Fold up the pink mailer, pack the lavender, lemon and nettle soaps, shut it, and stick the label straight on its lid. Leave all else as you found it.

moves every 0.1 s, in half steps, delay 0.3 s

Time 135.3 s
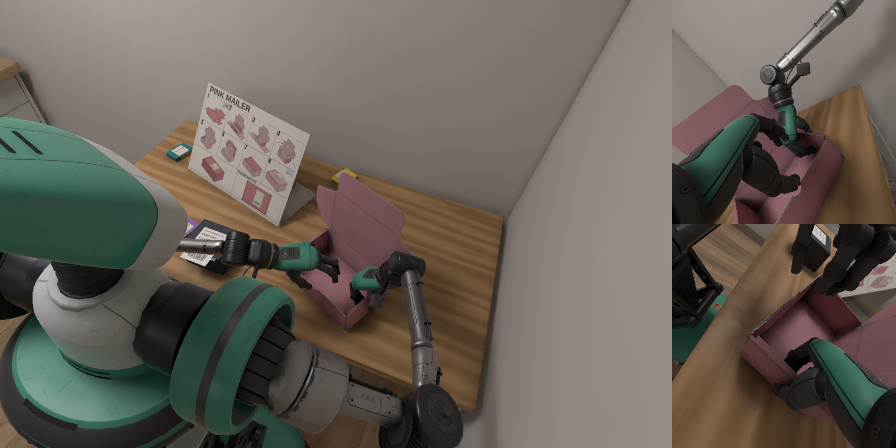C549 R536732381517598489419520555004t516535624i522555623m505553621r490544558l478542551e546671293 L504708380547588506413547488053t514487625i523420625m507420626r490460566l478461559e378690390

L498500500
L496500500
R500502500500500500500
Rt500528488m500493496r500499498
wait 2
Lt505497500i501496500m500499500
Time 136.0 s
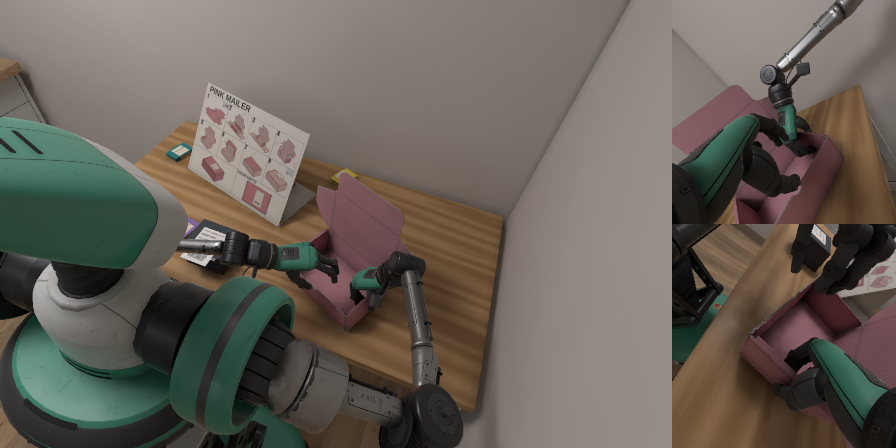C549 R536732381517598488419521555004t516535624i522555623m506553621r490544557l478542551e546671293 L504708380547588506413547488053t514487625i523420625m507420626r490460566l478461559e378690390

Lt530482498i501481498m500488501r500500505l500500501
Lt550459486i502459489m499465500r499493531l500500516
Lt548440468i502452479m498445489r494453553l492479540
Lt518433456i502463479m498445477r494408533l483436536
Lt488446462m499465478r494410500l481424511
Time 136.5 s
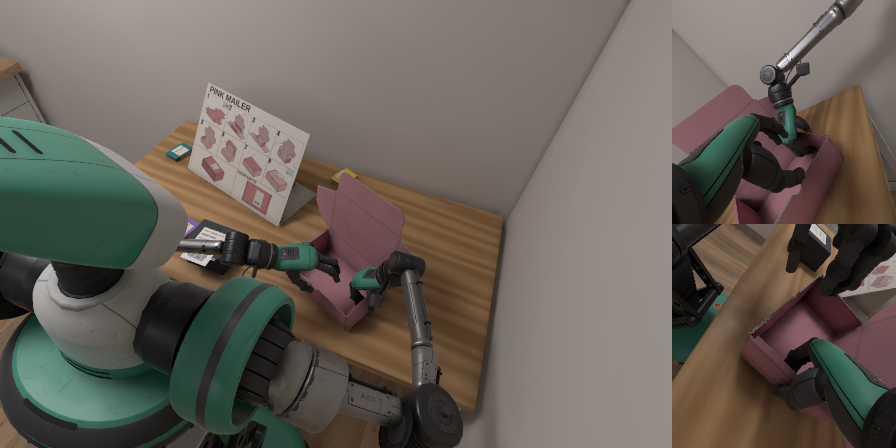C549 R536732381517598488419521555004t516535624i522555623m506553621r490544557l478542551e546671293 L504708380547588506412547488054t546470623i525398623m507404628r489461577l479462564e378690390

Lt486471479i500491491r497448481l488441485
Lt493493495i499499499m500497497l497476485
Lt500508506i493521517m499522515r500505504l500495495
Lt494522513i490555528m499569520r502544517l502519512
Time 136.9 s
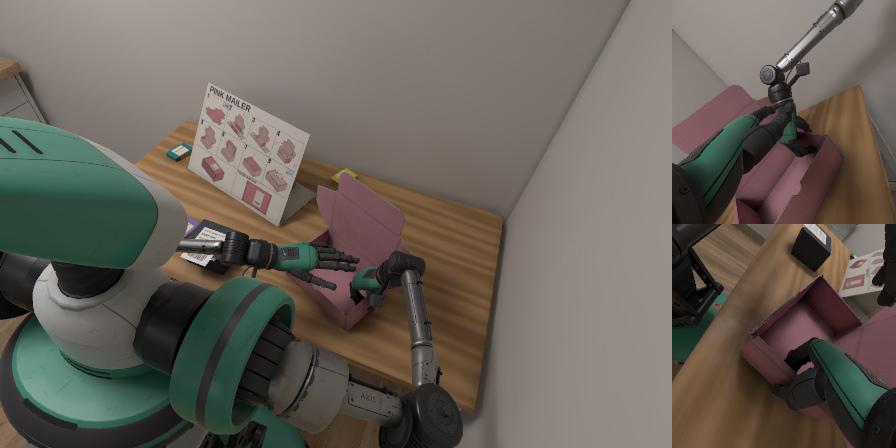C549 R536732381517598488419521555004t516535624i522555623m506553621r490544557l478542551e546671293 L504708380547588506413547488029t561399575i527361601m505349605r483364606l460386594e378690390

Rt499528487i499490496 Lt482534512i493579521m501598486r505586498l511561510
Lt469542501i498568506m502578457r506584460l517576481
Lt472535494i501540496m503535457r505548447l514555461
Li501515497l509519463
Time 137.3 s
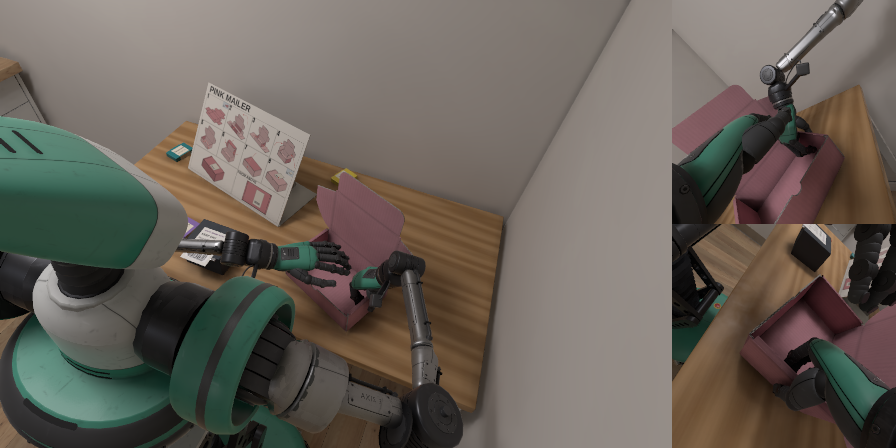C549 R536732381517598488419521555004t516535624i522555623m506553621r490544557l478542551e546671293 L504708380547588506412547488000t552419588i517413628m503421621r485412620l464407603e378690390

Li500506498m500502493
Lt496503497i500504499m500500495r500500497
L518504493500506500500t497502498i500502500
L553516481500516500500t499502499
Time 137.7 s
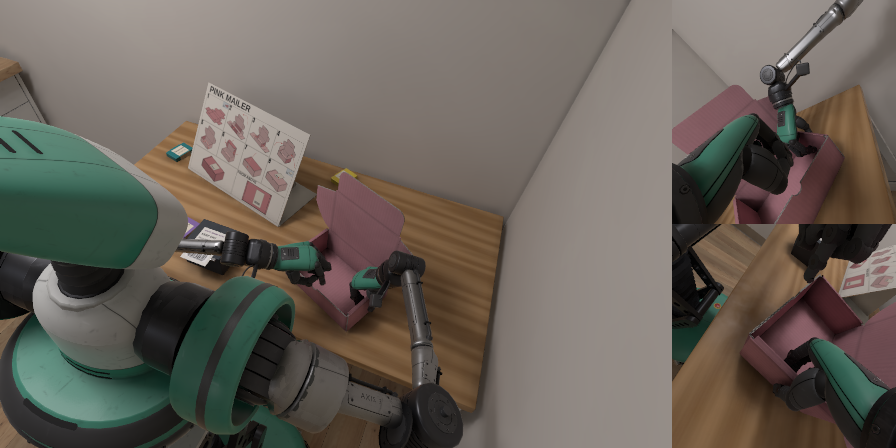C549 R536732381517598488419521555004t516535624i522555623m506553621r490544557l478542551e546671293 L504708380547588506413547488000t524454582i517451625m506456578r490460567l477462561e378690390

L578524472500522500500t499501499i500499500
L586526471500524500500i500499500
L572526470500520500500
L550526473500512500500
